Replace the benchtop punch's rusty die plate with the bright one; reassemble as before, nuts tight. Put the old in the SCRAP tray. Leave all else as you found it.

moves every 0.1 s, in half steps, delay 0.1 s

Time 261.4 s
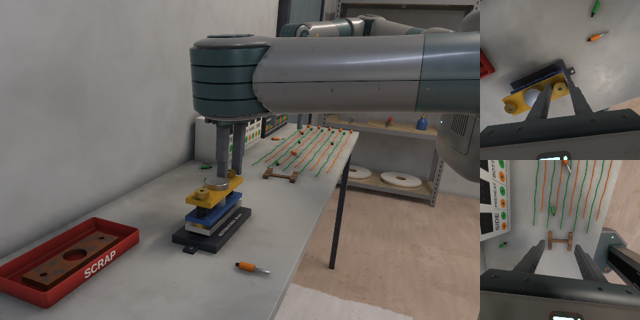C517 R539559539500600500592500462072e609482586 L496573456500600500553500585041e497510372

L502498499499352502500
L502498499499352502500e501508504
L503498497499352502500
L503498497502352501500
L502498499502364501500
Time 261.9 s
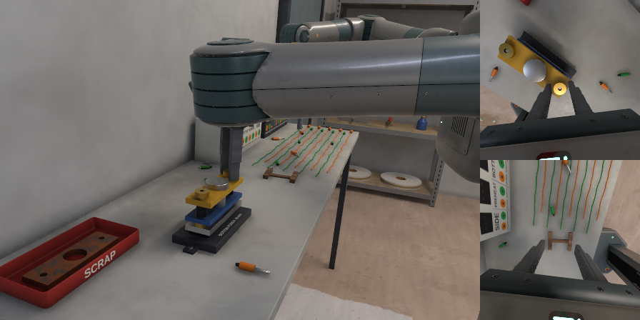C517 R539559539500600500592500462072e609482586 L496573456500600499451501587041e497511372

L501498498502438501500e501506498
L501498498500528500460
L501498498500602500500
L502498499500636500500
L502498499500646500500e499488504
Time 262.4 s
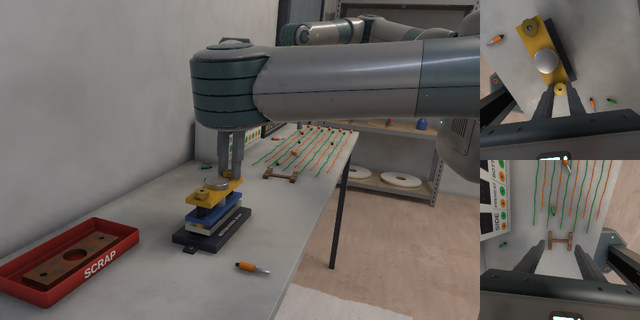C517 R539559539500600500592500462072e609482586 L496573456500600500428500570027e497512372

L502498499500648500500
L503498497500648500500
L503498497500650500500
L503498497500650500500e499490502
L503498497500650500500
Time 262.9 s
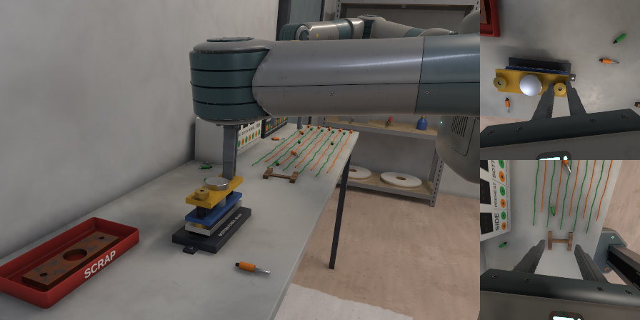C517 R539559539500600500592500462072e609482586 L496573456500600500525500597027e497510371

L503498497500648500500
L503498497500648500500
L503498497500648500500
L501498496500650500500e499492502
L501498496500650500500
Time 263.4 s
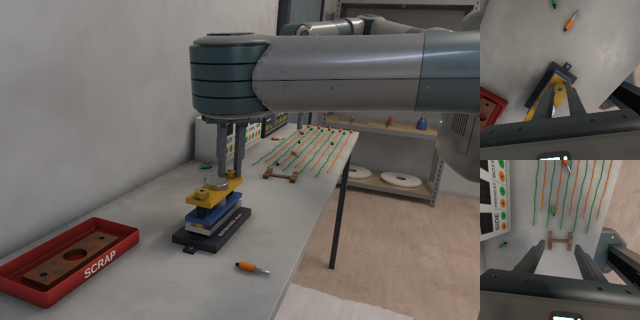C517 R539559539500600500592500462072e609482586 L496573456500600500597500525027e496509371

L501498496500650500500
L501498496500648500500
L501498496500648500500e499492502
L501498498500648500500
L501498498500650500500
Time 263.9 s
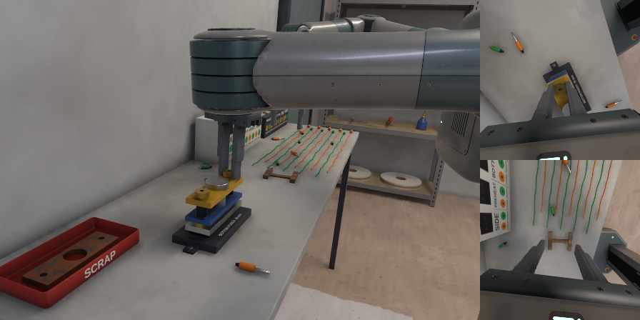C517 R539559539500600500592500462072e609482586 L496573456500600500568500427027e496507371

L501500498500650500500
L501500498500650500500e499492502
L501500498500648500500
L501500498500648500500
L501500498500648500500
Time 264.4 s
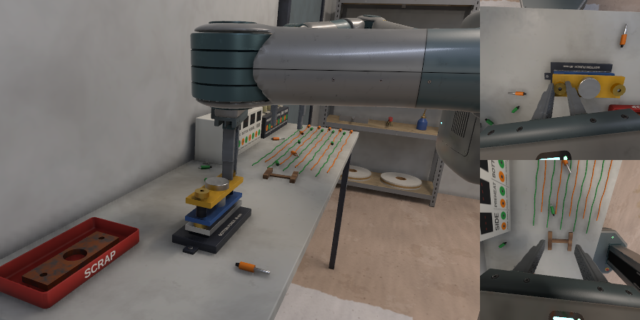C517 R539559539500600500592500462072e609483586 L496573456500600500469500405027e496505371

L501500498500648500500
L501500498500644500500e500494500
L501500498500608500500
L502498499500562500500
hold
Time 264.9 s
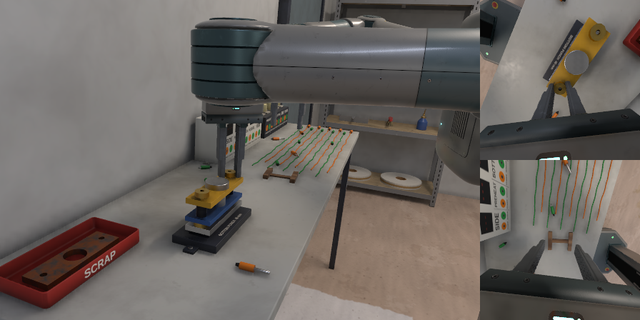C517 R539559539500600500592500462072e609483586 L496573456500600500403500476027e496505371

hold
L502498499500502500500
hold
hold
L501498498500456500514
L501498498500412500500
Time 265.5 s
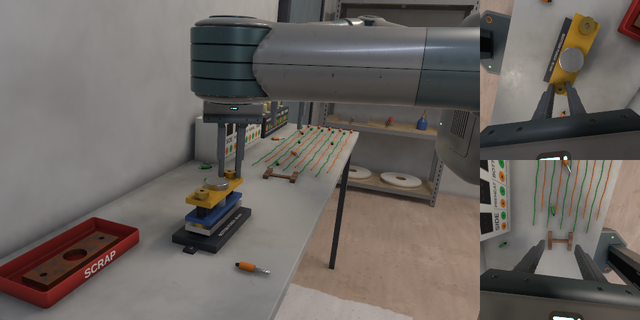C517 R539559539500600500592500462072e609483586 L496573456500600500401500487027e496504371

L501498498500374500500
L503500497500362500500
L503500497502356501500
L503498497502356501500e501506498
L501498498499356502500
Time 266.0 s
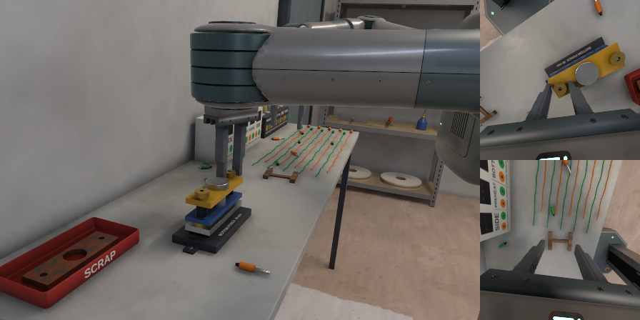C517 R539559539500600500592500462072e609483586 L496573456500600500440500420041e496506371

L501498498500356500500
L501500498500356500500e500504506
L501498498500356500500
L501498496500356500500
L503498497500356500500
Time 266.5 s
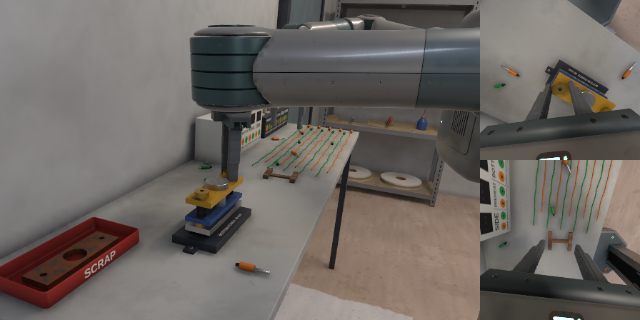C517 R539559539500600500592500462072e609482586 L496573456500600500538500407041e496507371

L503498497500356500500e500506506
L502498499500356500500
L501498498500354500500
L502498499500354500500
L501498498500356500500e501508504
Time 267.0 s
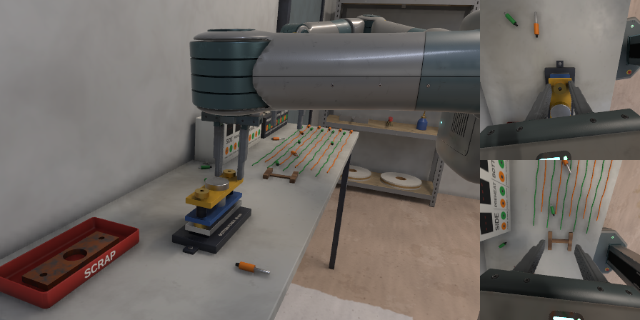C517 R539559539500600500592500462072e609482586 L496573456500600500599500485041e496508371

L501498498500356500500
L501498498500356500500
L503498497500356500500e500506506
L503498497500356500500
L502498499500358500500
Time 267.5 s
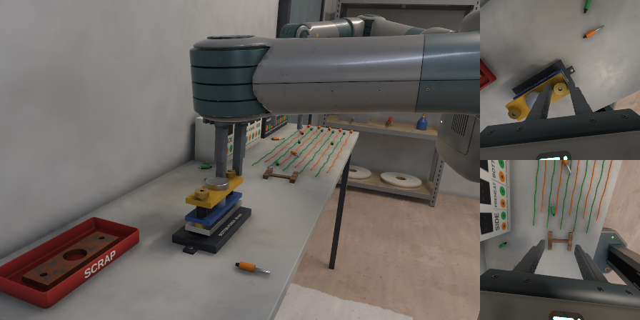C517 R539559539500600500592500462072e609482586 L496573456500600500563500578041e497510371

L502498499500380500500
L501498498500458500500
L501498496500542500460e499492502
L501498496500606500500
L502498499500634500500
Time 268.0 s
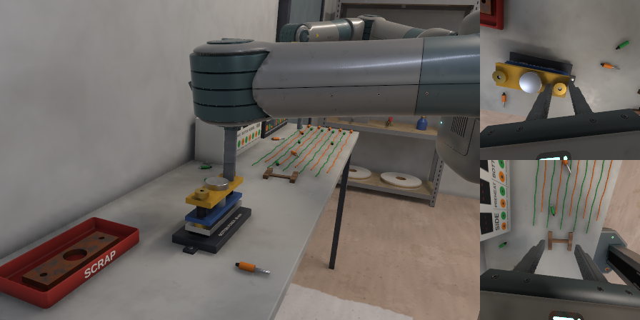C517 R539559539500600500592500462072e609482586 L496573456500600500510500599029e497511372

L502498499500642500500
L502498499500644500500
L502498499500644500500
L501498496500644500500e499492502
L501498496500646500500
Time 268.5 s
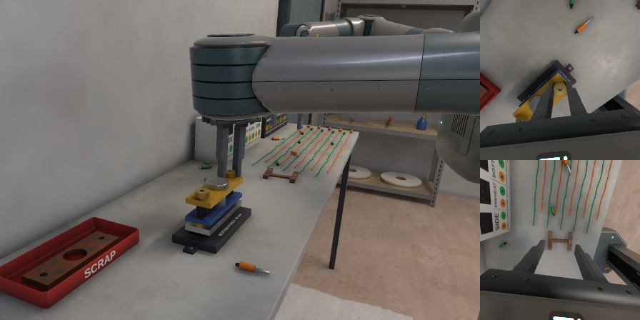C517 R539559539500600500592500462072e609482586 L496573456500600499589500546029e496509372

L501498496500644500500
L501498496500628500500
L501498498500606500500
L501498498500586500500e499490502
L501498498500578500500
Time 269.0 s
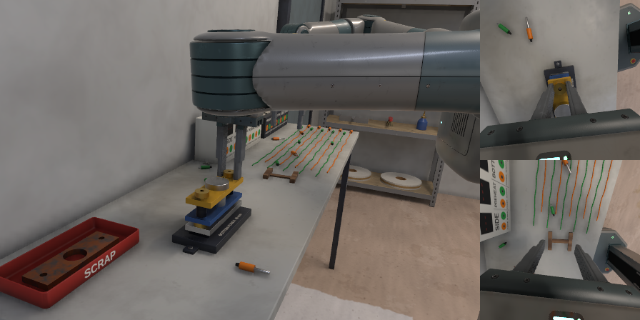C517 R539559539500600500592500462072e609482586 L496573456499600500589500454029e496508371

L501498498500574500500
L501498498500572500500
L501498496500572500500
L501498496500572500500
L501498496500572500500
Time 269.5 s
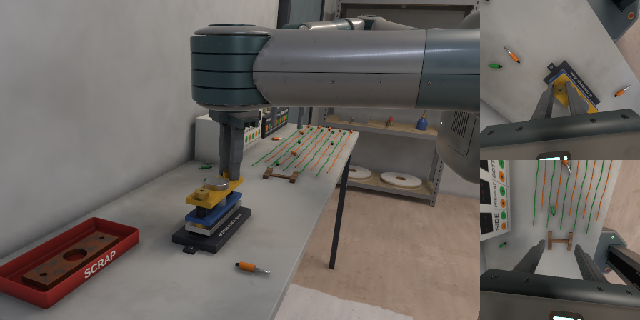C517 R539559539500600500592500462072e609482586 L496573456499600500552501415029e496506371

L501498498500572500500
L501498498500574500500
L501498498500574500500
L501498498500574500500
L501498498500572500500e500496506
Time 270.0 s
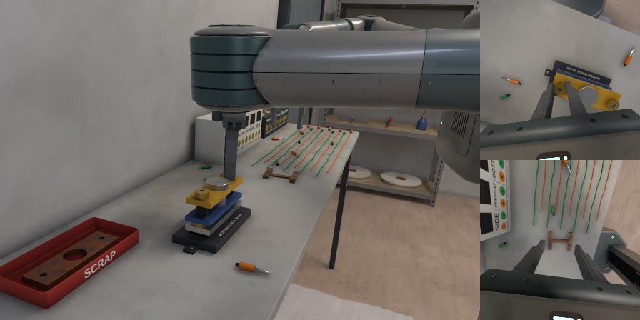C517 R539559539500600500592500462072e609482586 L496573456500600500502500400029e496507371

L501498498500572500500
L501498498500572500500
L501498498500572500500
L501498498500574500500
L501498498500574500500
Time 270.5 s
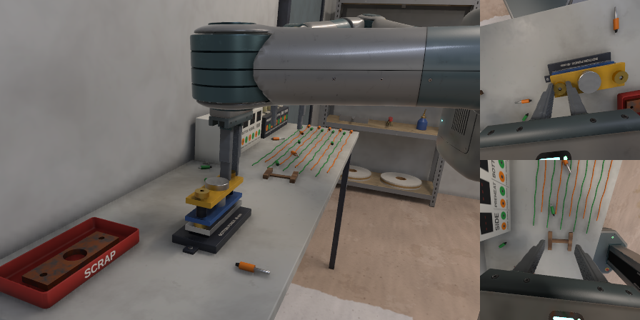C517 R539559539500600500592500462072e609482586 L496573456500600500453500412029e496506371

L501498498500574500500
L501498498500574500500
L501498498500574500500e499492502
L503498497500564500500
L503498497500550500500
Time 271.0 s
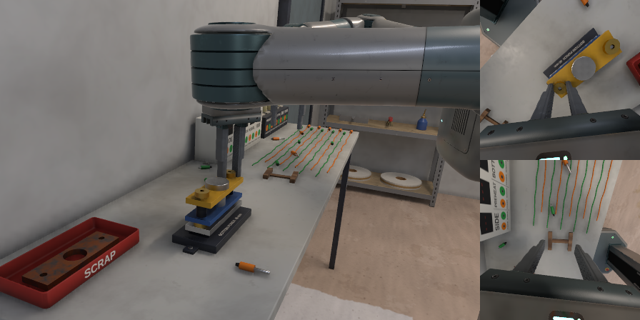C517 R539559539500600500592500462072e609482586 L496573457501600500415501447029e496506371

L503498497500536500500
L501498498500528500500
L501498498500524500500
L501498498500524500500
L503498497502518501500
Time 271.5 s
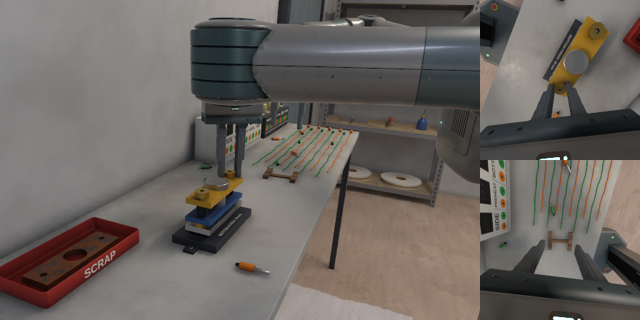C517 R539559539500600500592500462072e609482586 L496573456501600500404500473028e496505371

hold
hold
hold
L501498496500456500514
L501498496500410500500
